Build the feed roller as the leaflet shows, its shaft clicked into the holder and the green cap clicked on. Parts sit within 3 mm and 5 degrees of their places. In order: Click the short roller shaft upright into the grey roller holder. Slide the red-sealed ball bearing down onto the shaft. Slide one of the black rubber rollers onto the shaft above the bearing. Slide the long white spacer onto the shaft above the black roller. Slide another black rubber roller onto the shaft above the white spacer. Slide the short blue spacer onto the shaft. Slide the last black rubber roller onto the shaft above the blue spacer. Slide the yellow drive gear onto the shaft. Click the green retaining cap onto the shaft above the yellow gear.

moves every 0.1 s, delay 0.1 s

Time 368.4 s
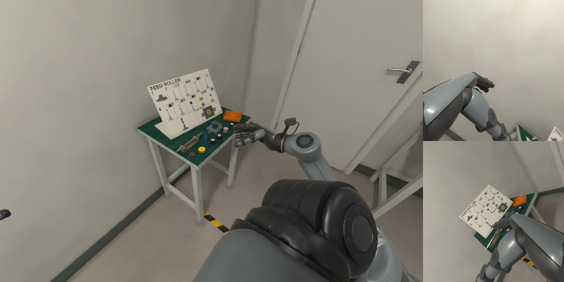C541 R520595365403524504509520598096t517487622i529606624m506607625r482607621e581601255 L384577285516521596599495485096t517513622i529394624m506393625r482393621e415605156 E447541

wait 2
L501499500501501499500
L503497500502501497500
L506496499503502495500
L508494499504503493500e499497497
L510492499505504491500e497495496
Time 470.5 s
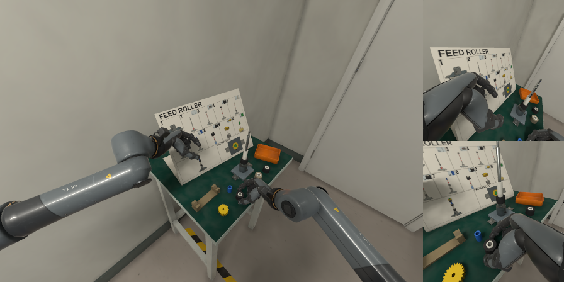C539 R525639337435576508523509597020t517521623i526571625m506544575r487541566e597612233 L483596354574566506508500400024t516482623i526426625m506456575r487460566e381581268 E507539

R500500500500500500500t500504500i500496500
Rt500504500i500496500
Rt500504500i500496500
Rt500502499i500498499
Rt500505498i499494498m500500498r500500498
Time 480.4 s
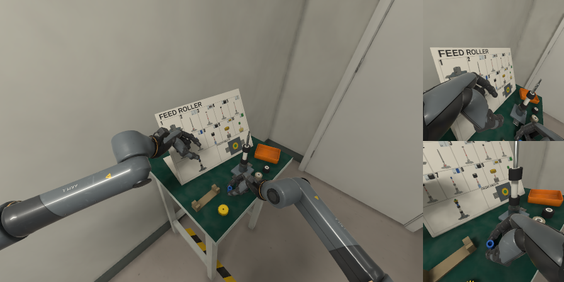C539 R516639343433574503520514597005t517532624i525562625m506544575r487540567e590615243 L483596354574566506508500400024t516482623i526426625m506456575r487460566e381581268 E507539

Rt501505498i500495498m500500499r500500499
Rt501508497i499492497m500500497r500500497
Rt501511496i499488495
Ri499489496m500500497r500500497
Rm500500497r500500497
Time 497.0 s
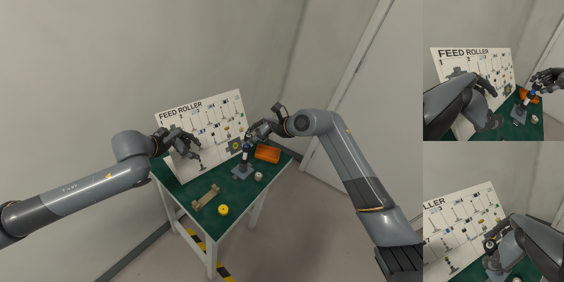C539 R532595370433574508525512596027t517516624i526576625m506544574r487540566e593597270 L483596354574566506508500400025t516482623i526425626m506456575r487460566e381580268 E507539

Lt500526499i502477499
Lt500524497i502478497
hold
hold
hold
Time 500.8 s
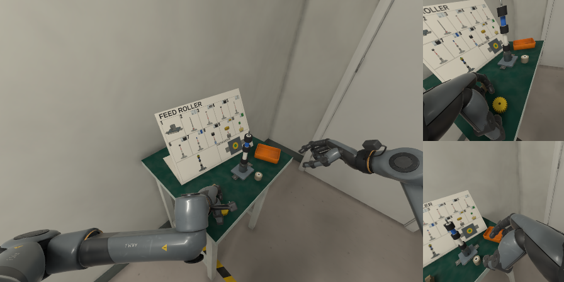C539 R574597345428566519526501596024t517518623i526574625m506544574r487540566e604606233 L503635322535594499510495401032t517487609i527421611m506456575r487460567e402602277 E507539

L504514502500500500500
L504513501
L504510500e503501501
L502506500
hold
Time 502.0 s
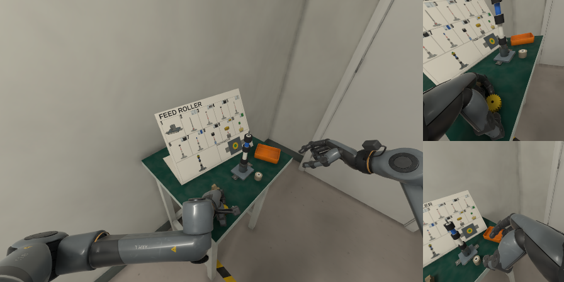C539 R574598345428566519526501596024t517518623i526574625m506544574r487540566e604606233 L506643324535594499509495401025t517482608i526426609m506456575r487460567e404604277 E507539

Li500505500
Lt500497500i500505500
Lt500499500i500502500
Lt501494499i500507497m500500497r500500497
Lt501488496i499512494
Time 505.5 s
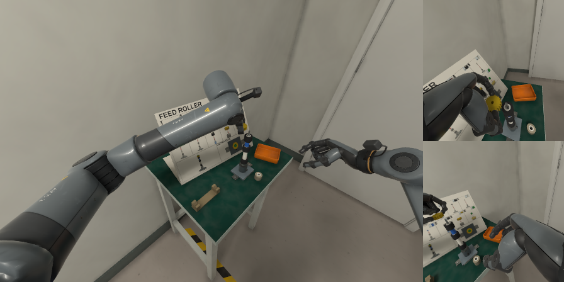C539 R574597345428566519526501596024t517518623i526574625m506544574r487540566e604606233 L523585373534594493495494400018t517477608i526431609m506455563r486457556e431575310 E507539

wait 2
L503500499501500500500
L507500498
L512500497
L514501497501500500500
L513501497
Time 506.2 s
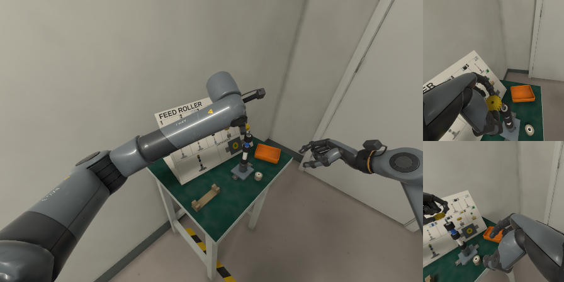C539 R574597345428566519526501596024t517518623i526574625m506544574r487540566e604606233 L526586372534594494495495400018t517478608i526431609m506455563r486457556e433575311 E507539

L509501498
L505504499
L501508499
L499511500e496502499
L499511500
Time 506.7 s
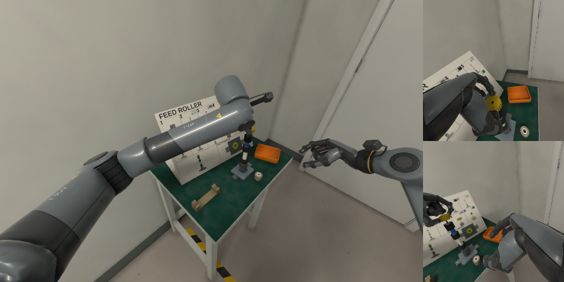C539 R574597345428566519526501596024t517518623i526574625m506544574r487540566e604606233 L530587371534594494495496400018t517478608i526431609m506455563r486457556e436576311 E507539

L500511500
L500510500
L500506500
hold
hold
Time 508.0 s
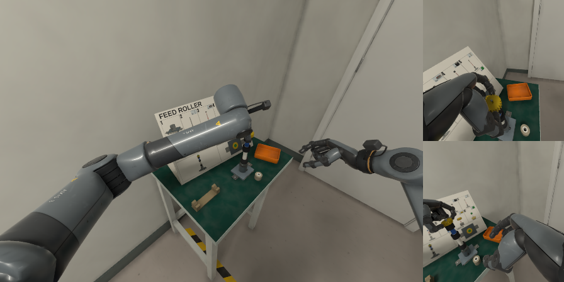C539 R574597345428566519526501596024t517518623i526574625m506544574r487540566e604606233 L530593371534594494495496400022t517481607i526428609m506455563r486457556e435577310 E507539

Lt500505502i501494502m500500507r500501505
Li500497501m500500506r500501505
Lm500500505r500501505
Lm500501505r500501505
hold
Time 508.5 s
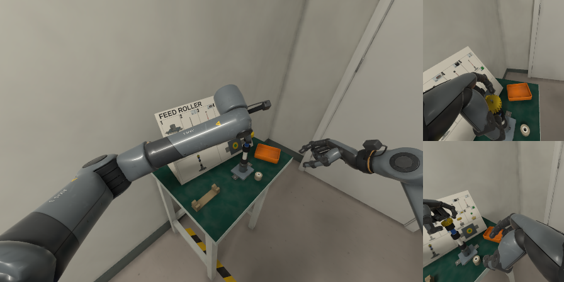C539 R574597345428566519526501596024t517518623i526574625m506544574r487540566e604606233 L530593371534594494495496400032t517487610i527421611m506455571r487459563e435577310 E507539

hold
hold
R496497498500499500500 L496496501
R492493495500498500500 L490492501
R487488491500496500500 L482486500
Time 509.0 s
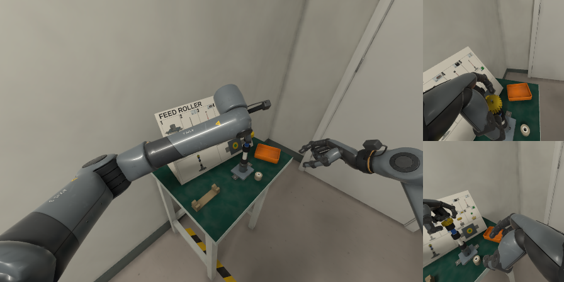C539 R574597345428566519526501597024t517518623i526574625m506544574r487540566e604606233 L530593371534594494495496400032t517487610i527421611m506456575r487459566e434577310 E507539

R481483487500493500500 L475482497
R475477482500491500500 L472482489500503496500
R471474479500490500500 L470484482499505492500
R469471478500489500500 L465485474498506490500
R468470478500488500500e502494512 L462485469498507489500
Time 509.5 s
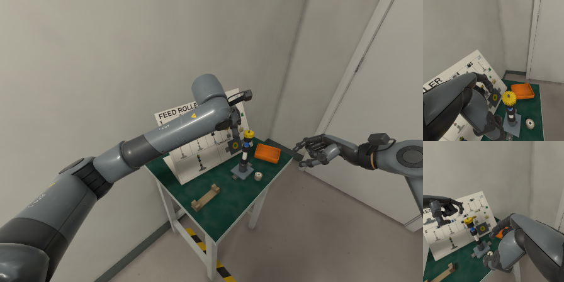C539 R563587337426566510513501599024t517518623i526574625m506544574r487540566e606603234 L517584367540592493491497400032t517487610i527421611m506456575r487459566e422578307 E507539

R468471477500488500500e501494514 L461485466498507489500
R469472478500489500500 L462484466497507489500
R474477481500491500500 L462484466497507489500
R479481485500492500500 L462485466498508489500
R485486490499494501500 L462485466498508489500
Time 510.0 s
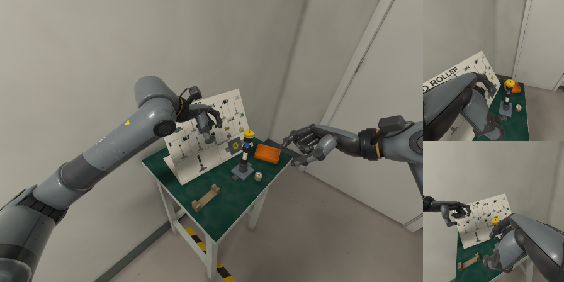C539 R547573325425566495494500600024t517518623i526574625m506544574r487540566e608600241 L498575349556581485478497402032t517487610i527421611m506456575r487459566e400585291 E507539

R490491493500496501500 L463485467498507489500
R496496497 L468487471498506491500
L474490476498506492500
L481493483498504494500
L487496490498503496500
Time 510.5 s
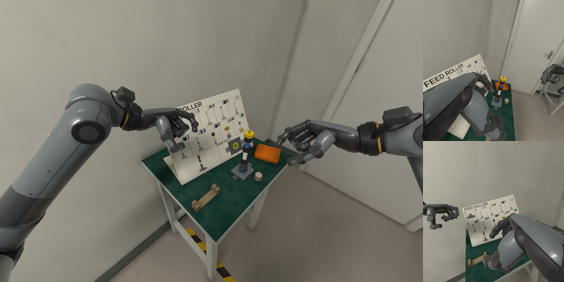C539 R542568322425566491488500599024t517518623i526574625m506544574r487540566e608598244 L481568333568570476467500406032t517487610i527421611m506456575r487459566e389593271 E507539

R500500500 L493497495
hold
hold
hold
B500500502
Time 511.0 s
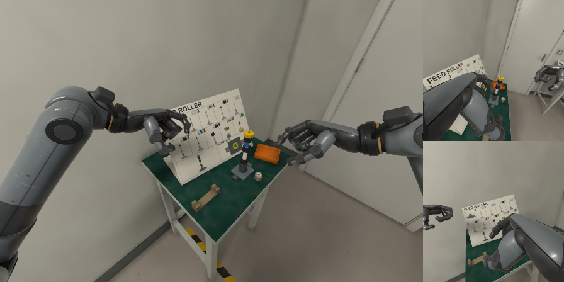C539 R542568322425566490488500599024t517518623i526574625m506544574r487540566e608598244 L477566330569567473464500407032t517487610i527421611m506456575r487459566e388594268 E507539

B500500506
B500500512
B500500518
B500500524
R499500500 B500500530
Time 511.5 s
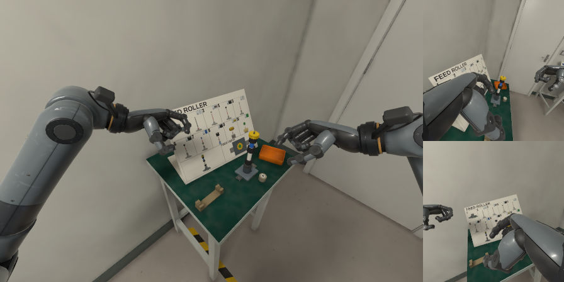C539 R542568322425566491488500599024t517518623i526574625m506544574r487540566e608598244 L477566330569567473464499407032t517487610i527421611m506456575r487459566e388594268 E507539

B500500536
R499500500 L499500500 B500500541
B500500546
B500500551
B501500555
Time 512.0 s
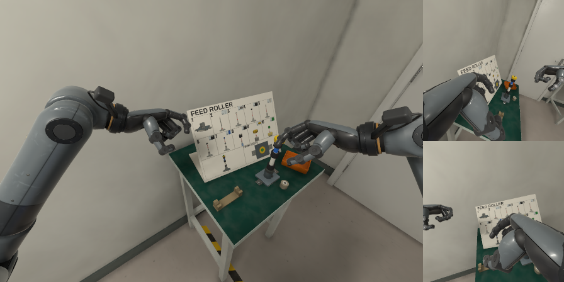C539 R542568322425566490488500599024t517518623i526574625m506544574r487540566e608598242 L477566330569567473464499407032t517487610i527421611m506456575r487459566e389594270 E507539

R499500500 B501500560
B501500565
L499500499 B500500568
L499500499 B501500572
B501500575
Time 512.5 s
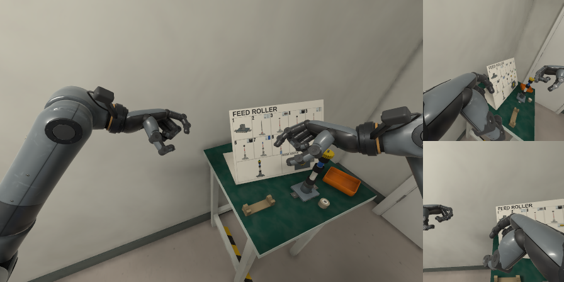C539 R542569322425566490488500599024t517518623i526574625m506544574r487540566e609598241 L477566330569567473464499407032t517487610i527421611m506456575r487459566e390594270 E507539

B501500579
B501500582
R499499500 B501500583
B501500585
B501500587
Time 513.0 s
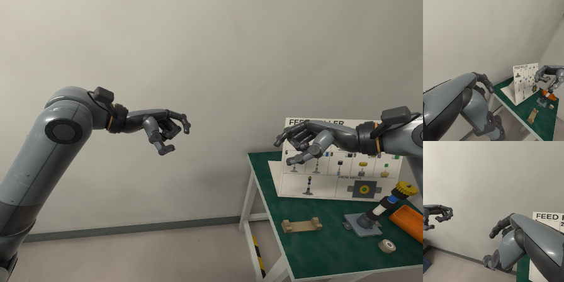C539 R542568322425566490488500599024t517518623i526574625m506544574r487540566e608598244 L477567330569567473464499407032t517487610i527421611m506456575r487459566e388594267 E507539

B501500587
B501500587
B501499588
B501499587
B501499586
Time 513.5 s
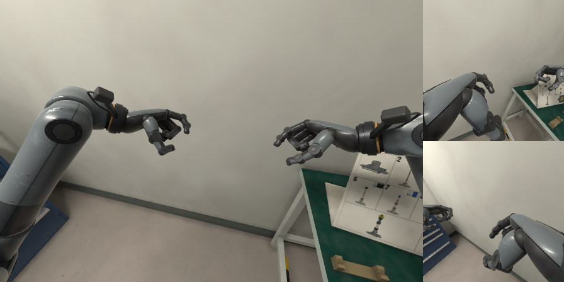C539 R542568322425566490488500599024t517518623i526574625m506544574r487540566e609598240 L477566330569567473464499407032t517487610i527421611m506456575r487459566e390594271 E507539

B501499585
B501499583
B501499581
B501499578
B501499577
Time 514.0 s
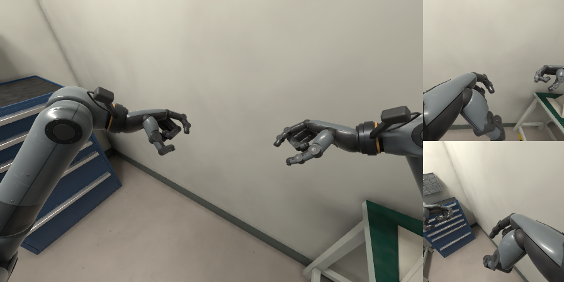C539 R542568322425566490488500599024t517518623i526574625m506544574r487540566e609598241 L477566330569567473464499407032t517487610i527421611m506456575r487459566e390594271 E507539

B501499573
B501499569
B501499564
R501500499 B501499559
B501499555
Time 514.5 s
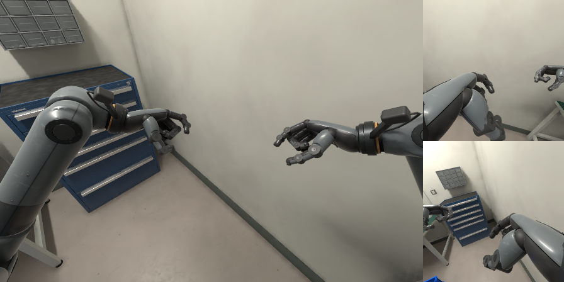C539 R542568322425566490488500599024t517518623i526574625m506544574r487540566e609598242 L477566330569567473464499407032t517487610i527421611m506456575r487459566e390594270 E507539

B501499550
B501499546
B501499541
L501500500 B501499535
B501499529
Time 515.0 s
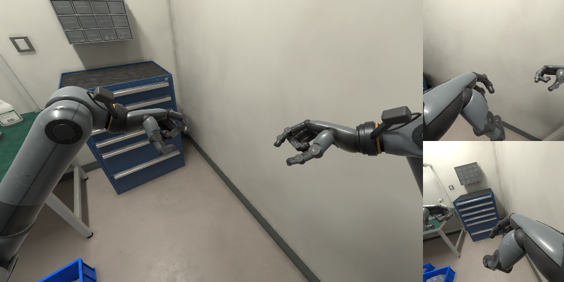C539 R542568322425566490488500599024t517518623i526574625m506544574r487540566e608598244 L477566330569567473464499407032t517487610i527421611m506456575r487459566e388595267 E507539

R501500500 B500499523
B500499518
R501500499 L501499499 B501499511
B501499505
R501500500 B499499502
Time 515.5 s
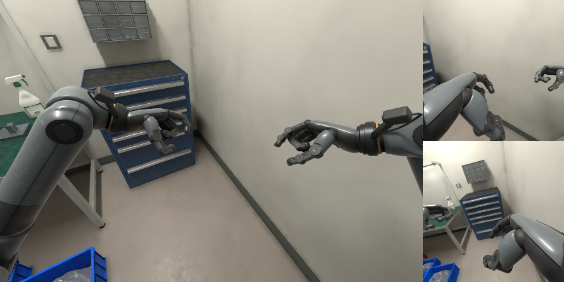C539 R542568322425566491488500599024t517518623i526574625m506544574r487540566e608598244 L477566330569567473464499407032t517487610i527421611m506456575r487459566e389594268 E507539

B495499503
L499500499 B490499504
B485499504
B480499504
B476499503
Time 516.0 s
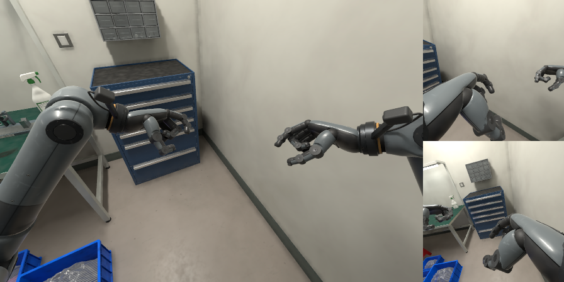C539 R542568322425566490488500599024t517518623i526574625m506544574r487540566e608598244 L477567330569567473464499407032t517487610i527421611m506456575r487459566e389594269 E507539

B471499505
B466500504
B462500506
B458500509
B454500513
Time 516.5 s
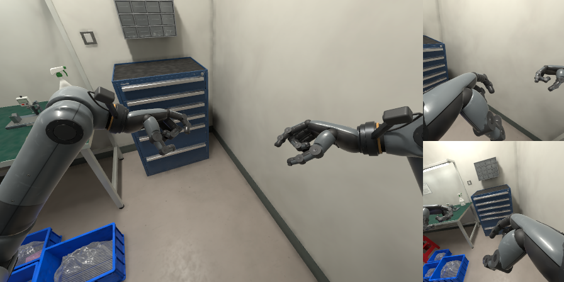C539 R542568322425566490488500599024t517518623i526574625m506544574r487540566e609598245 L477567330569567473464499407032t517487610i527421611m506456575r487459566e389594271 E507539

B450500515
B447501518
B444501521
B440500525
R500500500 L500500500 B436500530
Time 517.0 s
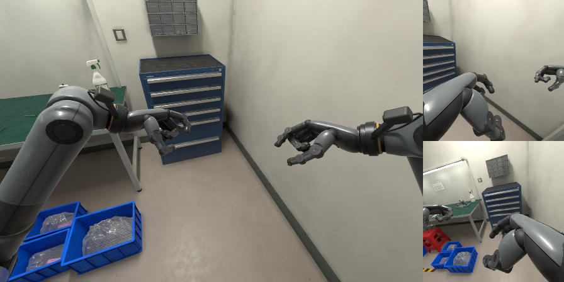C539 R542568322425566490488500599024t517518623i526574625m506544574r487540566e609598246 L477566330569567473464499407032t517487610i527421611m506456575r487459566e389594272 E507539

B434500532
B433500533
B430499537
B428499539
B427499539
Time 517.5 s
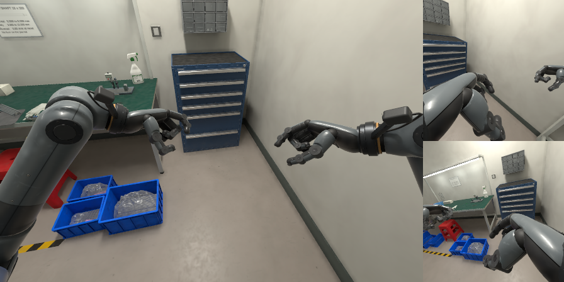C539 R542568322425566490488500599024t517518623i526574625m506544574r487540566e609598246 L477567330569567473464499407032t517487610i527421611m506456575r487459566e390594273 E507539

B426499539
R500500500 B426498541
B424498542
R500500500 B424498541
B424498540
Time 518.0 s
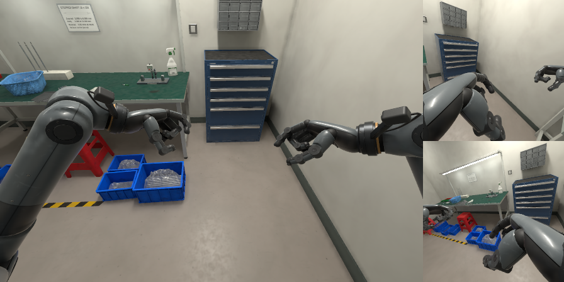C539 R542568322425566490488500599024t517518623i526574625m506544574r487540566e609598246 L477567330569567473464499407032t517487610i527421611m506456575r487459566e390594273 E507539

B425498541
B425498540
B427498538
B428498538
B430498537
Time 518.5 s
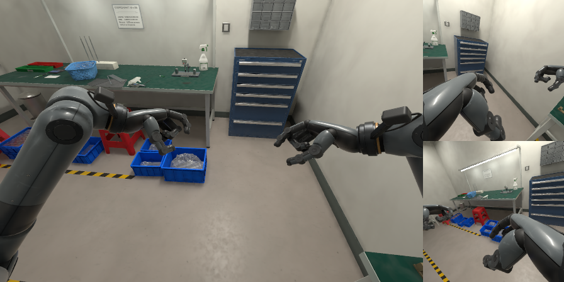C539 R542568322425566490488500599024t517518623i526574625m506544574r487540566e608598244 L477567330569567473464499407032t517487610i527421611m506456575r487459566e389594268 E507539

B431498536
B434498535
B437498533
B440498531
B443498529
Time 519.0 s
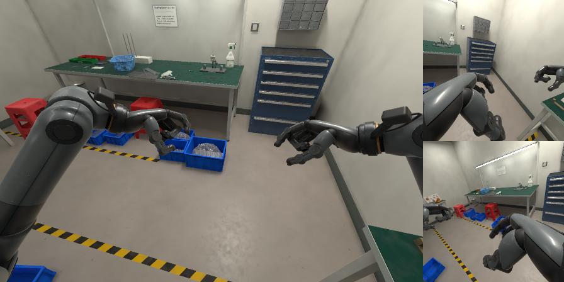C539 R542568322425566491488500599024t517518623i526574625m506544574r487540566e608598244 L477566330569567473464500407032t517487610i527421611m506456575r487459566e389595268 E507539

B446498527
B450499524
B454499522
B458499521
B462499520
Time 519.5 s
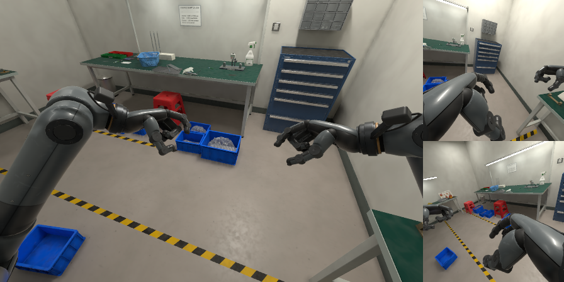C539 R542568322425566491488500599024t517518623i526574625m506544574r487540566e609598245 L477566330569567473464500407032t517487610i527421611m506456575r487459566e389595271 E507539

B466499517
R501500500 L501500500 B471499515
B476499512
B480499509
B485500506
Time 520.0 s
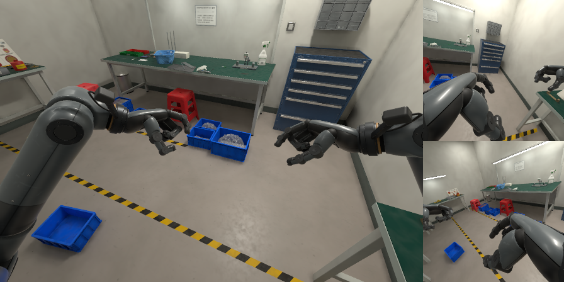C539 R542568322425566491488500599024t517518623i526574625m506544574r487540566e608598244 L477566330569567473464500407032t517487610i527421611m506456575r487459566e389594268 E507539

B490500504
B495500502
B500500498
B504500490
B508499477
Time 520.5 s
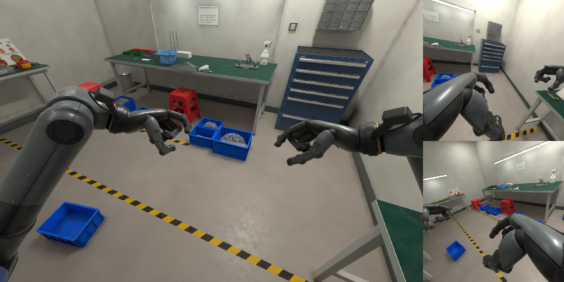C539 R542568322425566491488500599024t517518623i526574625m506544574r487540566e608598244 L477566330569567473464500407032t517487610i527421611m506456575r487459566e388594267 E507539

R501500500 L501500501 B511499464
B515499454
R502500500 L502500501 B518499446
B521498438
R501501500 L501500501 B523498431
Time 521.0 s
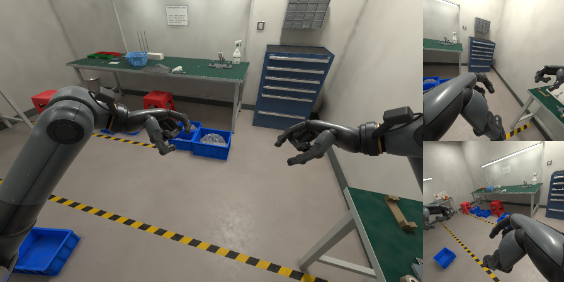C539 R542568322425566491488500599024t517518623i526574625m506544574r487540566e607598246 L477566330569567473464499407032t517487610i527421611m506456575r487459566e387594264 E507539

L502500500 B524498428
B525498425
R501500500 B526498423
B526498422
B525498424
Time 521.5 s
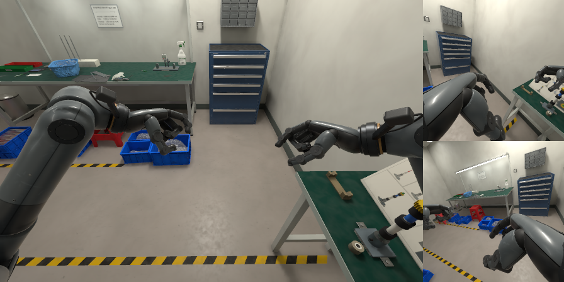C539 R543568322425566491488500599024t517518623i526574625m506544574r487540566e607599245 L478566330569567473464499407032t517487610i527421611m506456575r487459566e387594263 E507539

B524498428
B522498433
B520498440
B517499448
L499500499 B514499458
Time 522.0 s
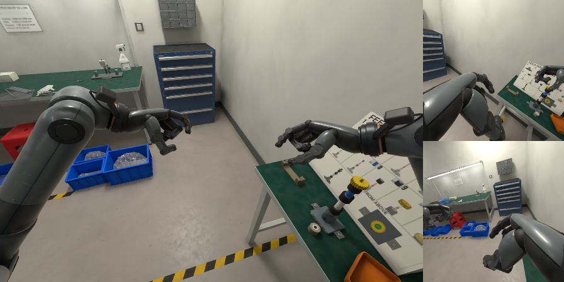C539 R543568322425566490488500599024t517518623i526574625m506544574r487540566e607598244 L478566330569567473464499407032t517487610i527421611m506456575r487459566e387594265 E507539

R499499499 B511499468
B507499478
R499499500 L499499499 B503499489
R498499500 L498499499
hold
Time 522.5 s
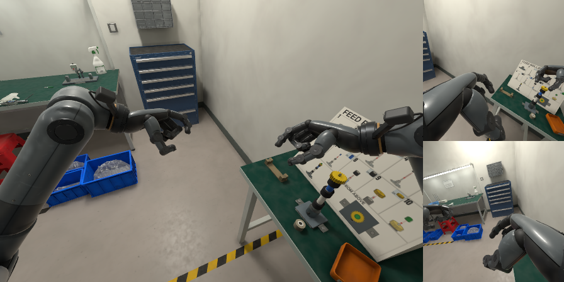C539 R542568322425566490488500599024t517518623i526574625m506544574r487540566e608598243 L477566330569567473464499407032t517487610i527421611m506456575r487459566e388594268 E507539

hold
hold
R505502497500501500500t500501500i500499500 L506503501500501500500 B500500500
R511504491500503500500t500505500i500496500 L512506502
R521507484499506500500 L520509503500502500500
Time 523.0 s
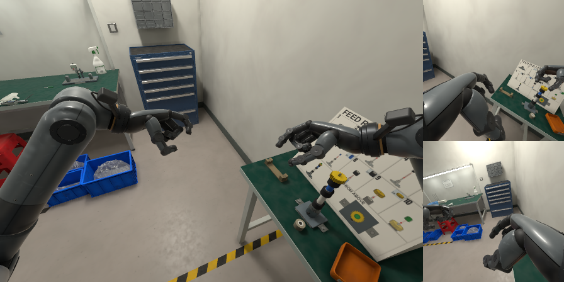C539 R544569321425566491489500599023t517519623i526574625m506544574r487540566e608599243 L479567330569567472463499407032t517487610i527421611m506456575r487459566e389594268 E507539

R529509478498508499500t500501500i500499500 L529514504500504500500
R537512472498510499500t500504499i500496499m500500499r500500499 L538518506500505500500
R542514469498511499500t499500500i500499500m500500501r500500501 L544522508500506500500
R543515467498511499500t500501500i500499500r500500501e486512449 L546523508501506499500
R543515466498512499500t500504500i500496500m500500499r500500499 L547524508501505499500
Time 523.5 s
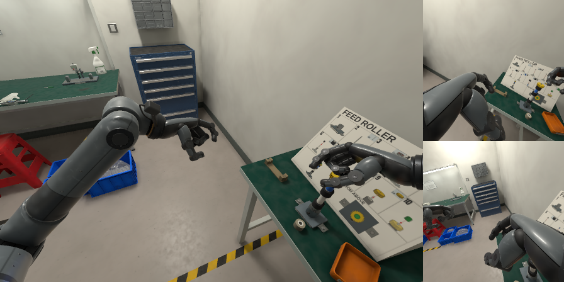C539 R562575308425567503507503600017t517523623i526569624m506544574r487540566e608602221 L497577333566567466455499411032t517487610i527421611m506456575r487459566e394595277 E507539

R544515466498512499500t500500501i500500501m500501500r500501500 L547524508500505500500
R544514467498511500500t500502500i500498500m500500499r500500499 L547523508500506500500
R544515467498511500500t500498500i500502500m500500501r500500501 L547523508500506499500
R544515467498512499500t500499500i500501500 L546523508500505499500
R544515468497512499500 L541521507501504500500
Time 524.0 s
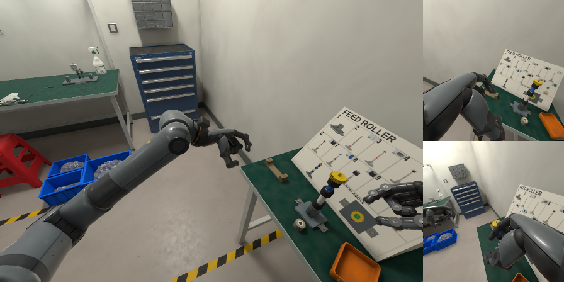C539 R586583290428567518529506596015t517525623i525568625m506544574r487540566e596607196 L522590337562566458445499417032t517487610i527421611m506456575r487459566e410598288 E507539

R544516470497512499500 L533517506501504500500
R545517473498513499500 L523512504
R547519475498514499500 L515508503500501500500
R547520478498514499500e488501492 L507503501
R548521482498514499500
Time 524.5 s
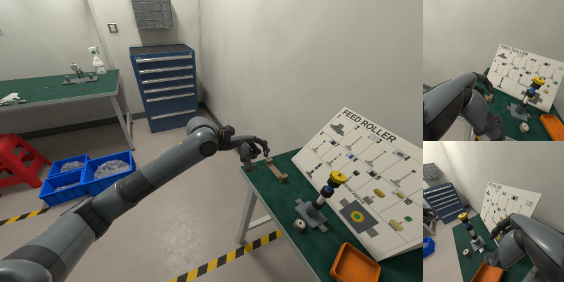C539 R608591277435569531549509587017t517523623i526569625m506544575r487540567e585607183 L535597340560566455441499420032t517487610i527421611m506456575r487459566e422599294 E507539

R549523486497515499500 L500500500
R549524490497516499500
R549524494497516499500
R549525497498516499500
R548526501498516499500e506503509
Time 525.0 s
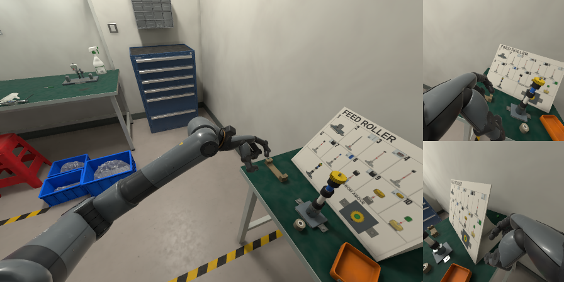C539 R637604270447572545573512567017t517524623i526569625m506544575r487540567e584607182 L536597340560566455441499420032t517487610i527421611m506456575r487459566e422599294 E507539

R548527504497517498500e508504512
R548527507497518498500e510503514
R546527509497518499500e510502514
R540524512497518499500e509503514
R533521517498518498500
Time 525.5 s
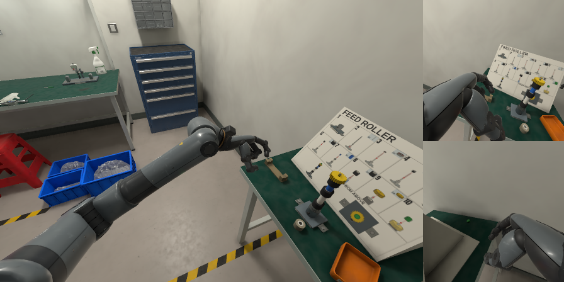C539 R663619273464575555590514541017t517524623i526569625m506544575r487540567e589608188 L536597340560566455441499419032t517487610i527421611m506456575r487459566e422599294 E507539

R528521528498514498500
R523520539499509499500
R514517549e515504533
R504513553e511504534
R496508550e508503530
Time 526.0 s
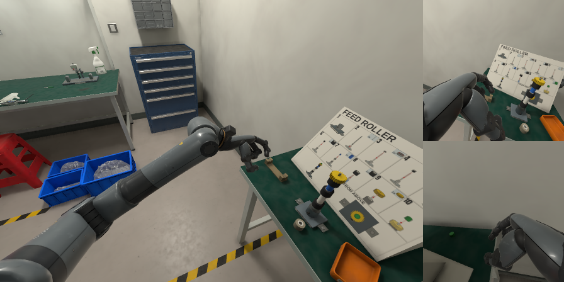C539 R675629291474577559596514524017t517524623i526569625m506544575r487540567e595609200 L536597340560566455441499419032t517487610i527421611m506456575r487459566e422599294 E507539

R492504544e506502525
R493502532e504502518
R496501521
R498500509
hold
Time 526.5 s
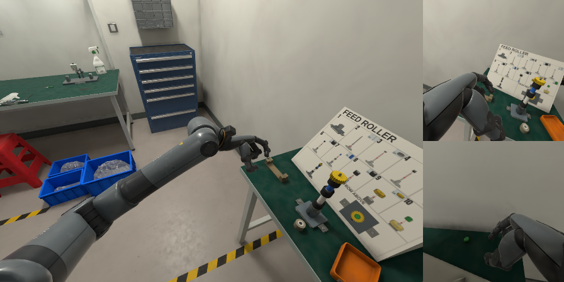C539 R673632308475577559596513524017t517524623i526569625m506544575r487540567e599610212 L536597340560566455441499419032t517487610i527421611m506456575r487459566e422599294 E507539

R499499500
L500500500
hold
hold
R500501505
R500502511
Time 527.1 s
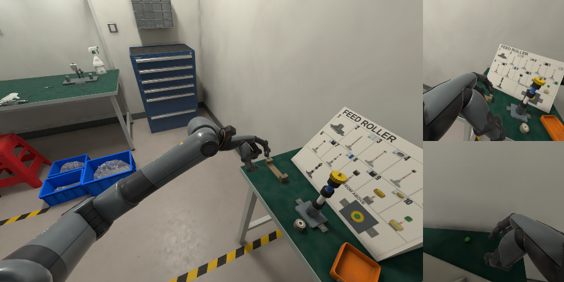C539 R672632308475577559596513524017t517524623i526569625m506544575r487540567e599610212 L536597340560566455441499420032t517487610i527421611m506456575r487459566e422599294 E507539

R500503519
R500505525
R500506528e503499523
R500506528e502499524
R499506524e502499520
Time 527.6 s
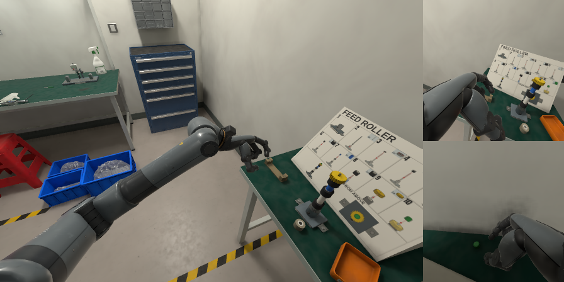C539 R673634319475577559596513524017t517524623i526569625m506544575r487540567e601609220 L536597340560566455441499419032t517487610i527421611m506456575r487459566e422599294 E507539

R499507519500501499500e501500514
R498509515e499501511
R497510512t500503500i500497500
R497509509500500500500t500505500i499495500
R497508506t500505500i500495500
